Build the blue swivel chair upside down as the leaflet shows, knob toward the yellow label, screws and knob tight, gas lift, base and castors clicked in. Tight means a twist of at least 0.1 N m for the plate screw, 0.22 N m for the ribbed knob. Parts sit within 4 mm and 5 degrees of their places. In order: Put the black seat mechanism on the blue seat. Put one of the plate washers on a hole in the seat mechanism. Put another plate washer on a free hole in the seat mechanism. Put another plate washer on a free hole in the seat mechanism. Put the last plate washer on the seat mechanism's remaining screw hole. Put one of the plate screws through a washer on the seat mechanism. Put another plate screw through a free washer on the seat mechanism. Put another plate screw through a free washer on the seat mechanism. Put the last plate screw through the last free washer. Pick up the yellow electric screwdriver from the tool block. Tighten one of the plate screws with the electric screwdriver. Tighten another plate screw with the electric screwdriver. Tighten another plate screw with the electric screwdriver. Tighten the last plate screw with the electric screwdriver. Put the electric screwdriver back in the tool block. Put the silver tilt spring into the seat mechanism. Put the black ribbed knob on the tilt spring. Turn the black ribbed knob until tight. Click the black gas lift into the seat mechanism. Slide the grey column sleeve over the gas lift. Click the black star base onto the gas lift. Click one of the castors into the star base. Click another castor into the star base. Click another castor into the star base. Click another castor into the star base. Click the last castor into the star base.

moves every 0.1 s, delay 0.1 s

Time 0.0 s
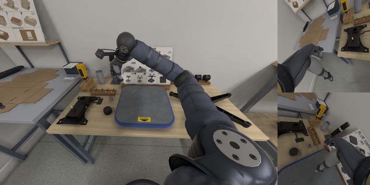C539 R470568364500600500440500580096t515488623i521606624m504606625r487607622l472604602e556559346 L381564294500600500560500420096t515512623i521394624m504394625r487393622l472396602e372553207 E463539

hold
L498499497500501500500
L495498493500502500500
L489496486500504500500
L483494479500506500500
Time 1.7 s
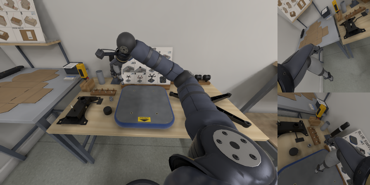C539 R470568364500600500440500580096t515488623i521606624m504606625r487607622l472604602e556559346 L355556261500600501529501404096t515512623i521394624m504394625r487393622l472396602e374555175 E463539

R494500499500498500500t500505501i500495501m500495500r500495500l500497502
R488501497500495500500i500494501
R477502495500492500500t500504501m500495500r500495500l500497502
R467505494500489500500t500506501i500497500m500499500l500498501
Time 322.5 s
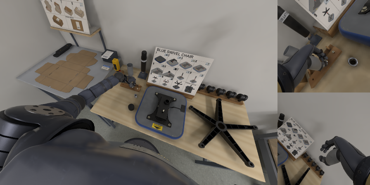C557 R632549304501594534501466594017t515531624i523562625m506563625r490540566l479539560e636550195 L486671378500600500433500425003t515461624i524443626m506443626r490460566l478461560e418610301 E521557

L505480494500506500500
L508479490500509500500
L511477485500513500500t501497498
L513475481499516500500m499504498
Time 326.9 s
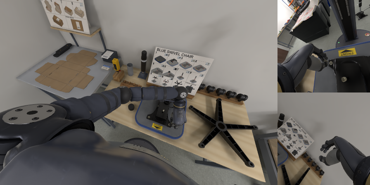C557 R632549304501594534501466594017t515531624i523562625m506563625r490540566l479539560e636550195 L556654290500600500494500600004t515463624i524443626m507444625r490460563l479461557e480603311 E521557

L498508500503500500500e499497503
L498512500504500500500e498496504
L498512501504500500500e499497503
L499510500503500500500e499499501
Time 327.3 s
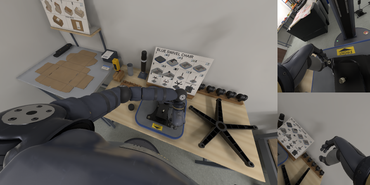C557 R632549304501594534501466594017t515531624i523562625m506563625r490540566l479539560e636550195 L555658291500600505494495600004t515463624i524443626m507444625r490460563l479461557e480602312 E521557

L499507500
hold
hold
hold
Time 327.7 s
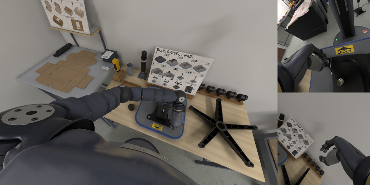C557 R632549304501594534501466594017t515531624i523562625m506563625r490540566l479539560e636550195 L555661291500600506494494600004t515463624i524443626m507444625r490460563l479461557e480602312 E521557

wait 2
L501500499
L501501499
L500503499
L500504500e500497502
L500504500e501495504
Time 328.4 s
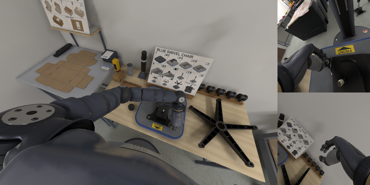C557 R632549304501594534501466594017t515531624i523562625m506563625r490540566l479539560e636550195 L555662290500600506494494600004t515463624i524443626m507444625r490460563l479461557e480602312 E521557

L500503500e501495504
hold
hold
L500500500
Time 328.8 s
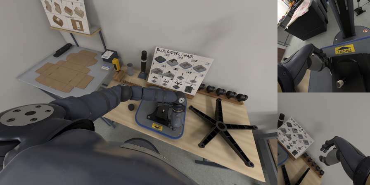C557 R632549304501594534501466594017t515531624i523562625m506563625r490540566l479539560e636550195 L555663290500600506494494600004t515463624i524443626m507444625r490460563l479461557e480600313 E521557

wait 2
L500502500
L500504500
L500504500
L500504500
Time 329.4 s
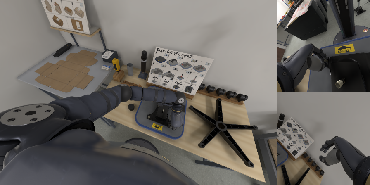C557 R632549304501594534501466594017t515531624i523562625m506563625r490540566l479539560e636550195 L555664290500600506494494600004t515463624i524443626m507444625r490460563l479461557e480601313 E521557

hold
hold
hold
L499500500
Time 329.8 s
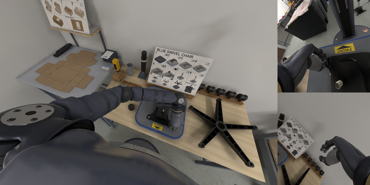C557 R632549304501594534501466594017t515531624i523562625m506563625r490540566l479539560e636550195 L555665290500600506494494600004t515463624i524444626m507444625r490460563l479461557e481601312 E521557

Lt501499500i500501500
Lt501500500i500499500m500501500
Lt500501500i500498500m500498500
Lt500503500i500497500m500497500
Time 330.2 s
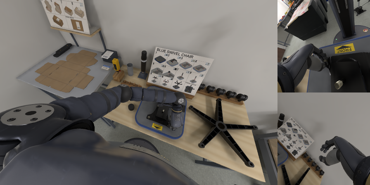C557 R632549304501594534501466594017t515531624i523562625m506563625r490540566l479539560e636550195 L555665290500600506494494600005t516464625i524443626m507444625r490460563l479461557e481601312 E521557

Lt500504500i500496500m500495500
Lt500504500i500495500m500495500r500500501l500500501
Lt500503500m500495501r500500502l500500502
hold
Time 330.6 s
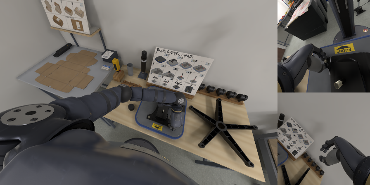C557 R632549304501594534501466594017t515531624i523562625m506563625r490540566l479539560e636550195 L555665290500600506494494600014t515468624i524438626m507438625r490460563l479461557e481601312 E521557

Lm500499500r500500502
Ll500500501
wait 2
L500497500t500504500i500497500m500497500
L500494500
L500490501
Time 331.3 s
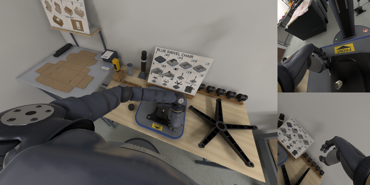C557 R632549304501594534501466594017t515531624i523562625m506563625r490540566l479539560e636550195 L555664290500600506494494600018t515470624i524436626m507436625r490460566l478461559e481601312 E521557

L500487502500499500500
L500482506500496500500
L500479510499492500500
L501478516499488500500
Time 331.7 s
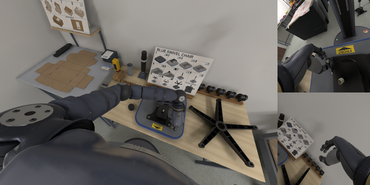C557 R632549304501594534501466594017t515531624i523562625m506563625r490540566l479539560e636550195 L555659292500600506491494599023t515473624i524434626m507434625r490460566l478461559e479599315 E521557

L501478520500485500500
L501478524500483500500
L500479526499482500500
L496481529499481499500e480491513
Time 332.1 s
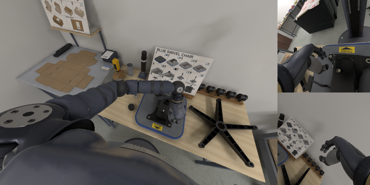C557 R632549304501594534501466594017t515531624i523562625m506563625r490540566l479539560e636550195 L555649300499600506470494595023t515473624i524434626m507434625r490460566l478461559e474596319 E521557

L491483531499481499500
L485486534499481500500
L481489537500481500500
L478491539500481500500
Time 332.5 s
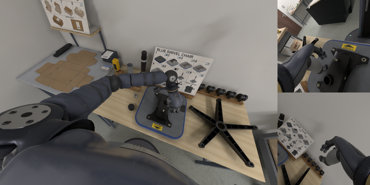C557 R632549304501594534501466594017t515531624i523562625m506563625r490540566l479539560e636550195 L552641313498600503445496583023t515473624i524434626m507434625r490460566l478461559e464593324 E521557

L477491539499482499500
L476492539499482499500
L476494539500481500500
L475498538500481500500
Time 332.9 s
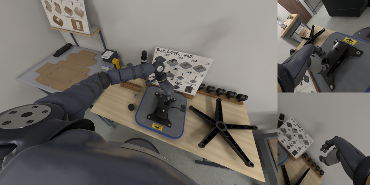C557 R632549304501594534501466594017t515531624i523562625m506563625r490540566l479539560e636550195 L542638330498600502424497564023t515473624i524434626m507434625r490460566l478461559e451592326 E521557

L473502537500481500500
L471506537500481499500
L470509536500482499500
L470510535500482500500e475497496
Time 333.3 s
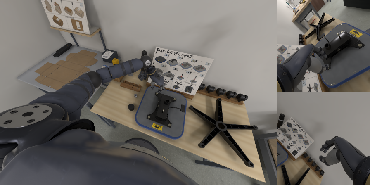C557 R632549304501594534501466594017t515531624i523562625m506563625r490540566l479539560e636550195 L530638346498600501408498540023t515473624i524434626m507434625r490460566l478461559e439591326 E521557

L470512534500481500500e477497496
L470515532500481499500
L470520528500481499500
L470525523500481500500
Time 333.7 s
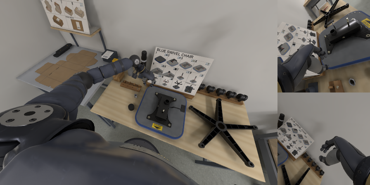C557 R632549304501594534501466594017t515531624i523562625m506563625r490540566l479539560e636550195 L517643361499600500401499513023t515473624i524434626m507434625r490460566l478461559e429591323 E521557

L471528519500482500500
L473531516501482499500
L475533514501483499500
L479530511500487500500
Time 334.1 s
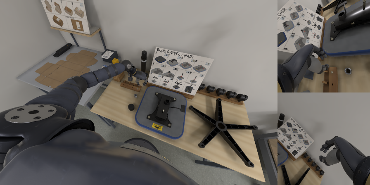C557 R632549304501594534501466594017t515531624i523562625m506563625r490540566l479539560e636550195 L505655370500600500401500485023t515473624i524434626m507434625r490460566l478461559e422594318 E521557

L484524508500490500500
L491518505501494500500
L496511502501497500500
L499505500
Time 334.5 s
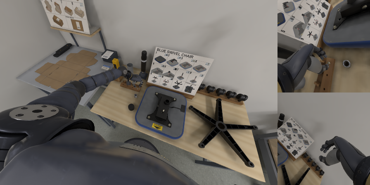C557 R632549304501594534501466594017t515531624i523562625m506563625r490540566l479539560e636550195 L497666374500600500405500469023t515473624i524434626m507434625r490460566l478461559e420598315 E521557

hold
L500500500
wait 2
L500503500
L501506500
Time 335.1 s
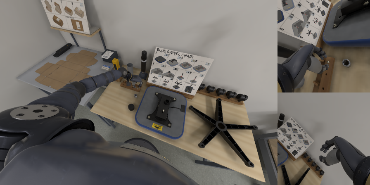C557 R632549304501594534501466594017t515531624i523562625m506563625r490540566l479539560e636550195 L497668374500600500405500468023t515473624i524434626m507434625r490460566l478461559e420598314 E521557

L501509500
L500511500
L500511500
L500509500
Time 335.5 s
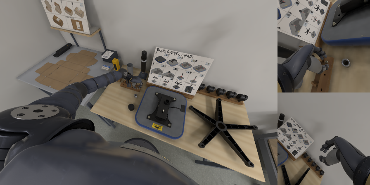C557 R632549304501594534501466594017t515531624i523562625m506563625r490540566l479539560e636550195 L497671374500600500405500468023t515473624i524434626m507434625r490460566l478461559e422600314 E521557

L500506500
L500504500
L500502500
hold
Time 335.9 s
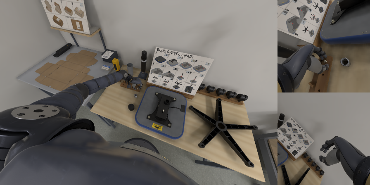C557 R632549304501594534501466594017t515531624i523562625m506563625r490540566l479539560e636550195 L497674374500600500405500468024t515473624i524434626m507434625r490460566l478461559e423601314 E521557

hold
Lt500495500i500505500m500504500
Lt500494500i500506500m500505500
Li500506500m500505500
Lt500494500i500506500m500505500
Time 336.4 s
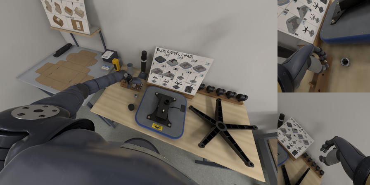C557 R632549304501594534501466594017t515531624i523562625m506563625r490540566l479539560e636550195 L497674374500600500405500468019t515471625i524438626m507437625r490460566l478461559e423601314 E521557

Lt500494500m500505500
Lt500493499m500504500
Li499503499
Lr500500498l501500499
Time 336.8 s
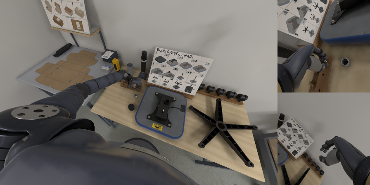C557 R632549304501594534501466594017t515531624i523562625m506563625r490540566l479539560e636550195 L497674374500600500405500468008t515466625i524443626m507443625r490460566l478461559e423601314 E521557

Lt500497499i500503499l501500498
Lm500501499r500500498
Lr500500498l500500498
hold
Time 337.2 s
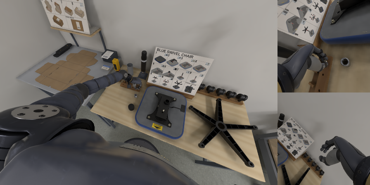C557 R632549304501594534501466594017t515531624i523562625m506563625r490540566l479539560e636550195 L497674374500600500405500468004t515464624i524445625m507443625r490460564l479461558e423601314 E521557

hold
L500499500
L500496500
L500491500
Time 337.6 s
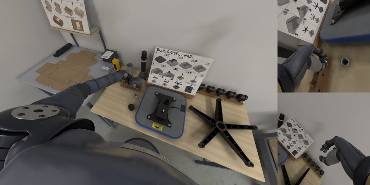C557 R632549304501594534501466594017t515531624i523562625m506563625r490540566l479539560e636550195 L497674374500600500405500468004t515464624i524446625m507444625r490460562l479461556e423601314 E521557

L500487499e493492504
L501484496500499500500
L502482491500497500500
L505480482499495500500
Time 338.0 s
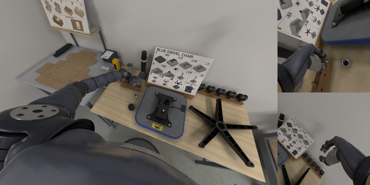C557 R632549304501594534501466594017t515531624i523562625m506563625r490540566l479539560e636550195 L498669373500600500405500468004t515464624i524446625m507444625r490460562l479461556e420598315 E521557

L508479472499492500500
L512479462500489500500
L514479455500487500500
L515479451499485500500
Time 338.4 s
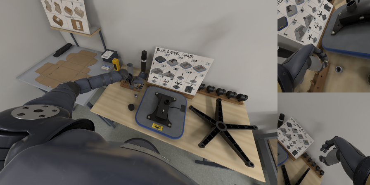C557 R632549304501594534501466594017t515531624i523562625m506563625r490540566l479539560e636550195 L501660362500600500410500457004t515464624i524446625m507444625r490460562l479461556e413596312 E521557

L515481450499484500500
L516484449500483500500
L516487448500482500500
L517490447500482500500
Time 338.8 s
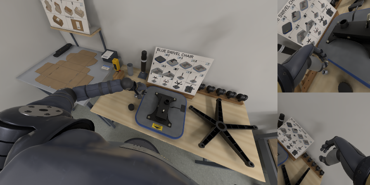C557 R632549304501594534501466594017t515531624i523562625m506563625r490540566l479539560e636550195 L508652340500600500422500437004t515464624i524446625m507443625r490460562l479461556e410602305 E521557

L517493448500482500500
L516499449500482500500
L515505452499484501500
L512509460499487501500t501497499
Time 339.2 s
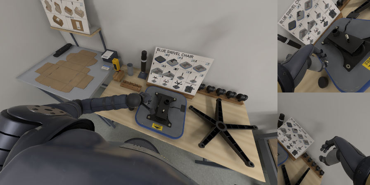C557 R632549304501594534501466594017t515531624i523562625m506563625r490540566l479539560e636550195 L515649318501600500442501419004t515464624i524446625m507443625r490460562l479461556e420615295 E521557

L509512470500491501500
L506512481500495501500
L503509490500497500500
L501505496
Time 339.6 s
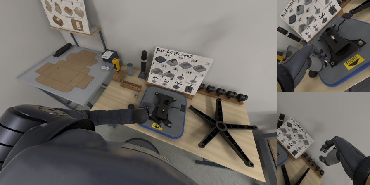C557 R632549304501594534501466594017t515531624i523562625m506563625r490540566l479539560e636550195 L519653305500600500455500411004t515463624i524446625m507443625r490460562l479461556e428623286 E521557

hold
hold
hold
hold
L500505500501500500500
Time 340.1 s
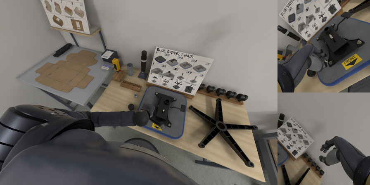C557 R632549304501594534501466594017t515531624i523562625m506563625r490540566l479539560e636550195 L519654303501600500456500410004t515463624i524446625m507443625r490460562l479461556e429624285 E521557

L501509500502500499500
L501512499502500499500
L501513499502500499500e497499499
L501511499
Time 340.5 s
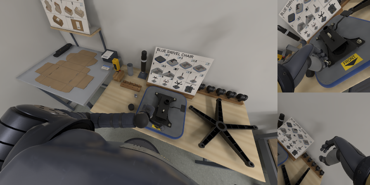C557 R632549304501594534501466594017t515531624i523562625m506563625r490540566l479539560e636550195 L520658303502600503456503410004t515463624i524446625m507443625r490460562l479461556e428624283 E521557

L500507500501500499500
hold
hold
hold
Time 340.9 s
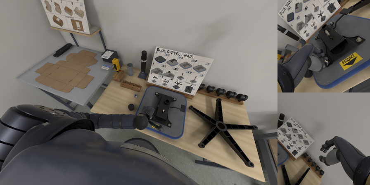C557 R632549304501594534501466594017t515531624i523562625m506563625r490540566l479539560e636550195 L520661303502600504456504410004t515463624i524446625m507443625r490460562l479461556e427624283 E521557

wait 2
L500501501
hold
L500503500
L500504500
L500504500
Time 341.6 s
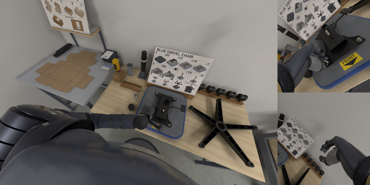C557 R632549304501594534501466594017t515531624i523562625m506563625r490540566l479539560e636550195 L520662304502600504456505410004t515463624i524446625m507443625r490460562l479461556e427624283 E521557

L500502500
hold
hold
hold
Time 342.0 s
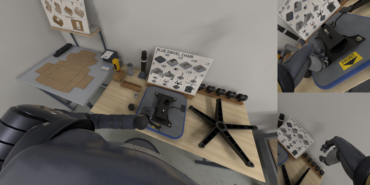C557 R632549304501594534501466594017t515531624i523562625m506563625r490540566l479539560e636550195 L520663304502600504456504410004t515463624i524446625m507443625r490460562l479461556e427624283 E521557

L499500500
hold
L500500500
hold
L500500500
hold
L500502500
L500504500
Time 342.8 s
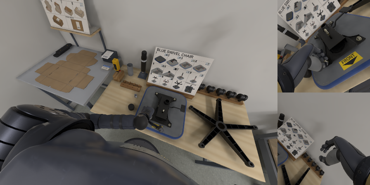C557 R632549304501594534501466594017t515531624i523562625m506563625r490540566l479539560e636550195 L520663304502600504456505410004t515463624i524446625m507443625r490460562l479461556e427624283 E521557

L500504500
L500504500
hold
hold
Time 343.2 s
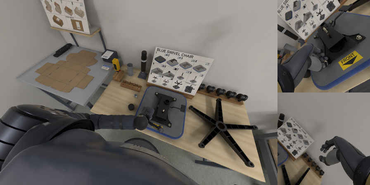C557 R632549304501594534501466594017t515531624i523562625m506563625r490540566l479539560e636550195 L520665304502600504456504410004t515463624i524446625m507443625r490460562l479461556e426624282 E521557

hold
Lt500499500
Lt500501500i500501500m500501500
Lt500501500i500498500m500498500
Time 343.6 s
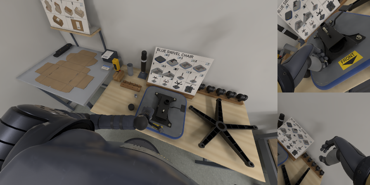C557 R632549304501594534501466594017t515531624i523562625m506563625r490540566l479539560e636550195 L520665304502600504456504410004t515464624i524446625m507443625r490460562l479461556e426624282 E521557

Lt500503500i500497500m500497500
Lt500504500i500495500m500495500
Li500495500m500496500
Li500495500r500500502l500500501
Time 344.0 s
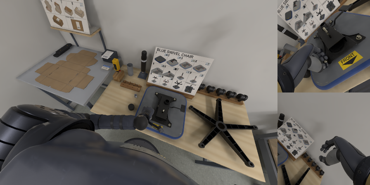C557 R632549304501594534501466594017t515531624i523562625m506563625r490540566l479539560e636550195 L520665304502600504456504410012t515468624i524442625m507440625r490460562l479461556e426624282 E521557

Ll500500502
Lm500499500r500500502
Lr500500502l500500502
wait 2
L500497500
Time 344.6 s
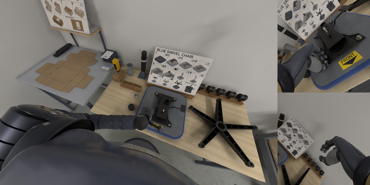C557 R632549304501594534501466594017t515531624i523562625m506563625r490540566l479539560e636550195 L520665304502600504456504410016t515469624i524438625m507437625r490460566l478461559e426624282 E521557

L500494500
L500492500
L500492500
L500495500
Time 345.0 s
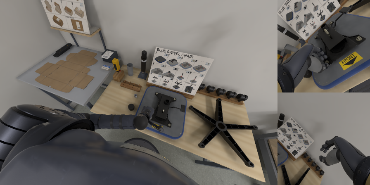C557 R632549304501594534501466594017t515531624i523562625m506563625r490540566l479539560e636550195 L520662303502600504456504410016t515469624i524438625m507437625r490460566l478461559e427624283 E521557

hold
hold
Lt500502501i500497501
Lt500510502i500487503m500493502r500501505l501501501
Lt500525502i499473502m499479503r499499525l502503513
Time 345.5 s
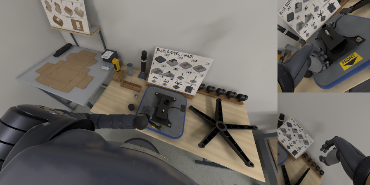C557 R632549304501594534501466594017t515531624i523562625m506563625r490540566l479539560e636550195 L520661303502600504456504410019t515470625i524436626m507437625r490460566l478461559e427624283 E521557

Lt500535499i498465498m498470502r496474550l499491538
Lt500532497i497474497m497470500r496443549l493459546
Li498484497m498477498r498442527l491438528
Lt500509498m499486498r501459504l495447504
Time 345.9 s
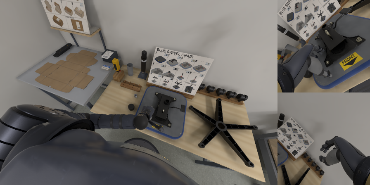C557 R632549304501594534501466594017t515531624i523562625m506563625r490540566l479539560e636550195 L520661303502600504456504410091t515507624i522399625m504403628r486422623l475437607e427624283 E521557

Lm500494498r501482498
Ll500490495
L498498503t500488501i500508501m500508499r500509499l500508504
L495495507500500501500t500484501i500512501m500512500
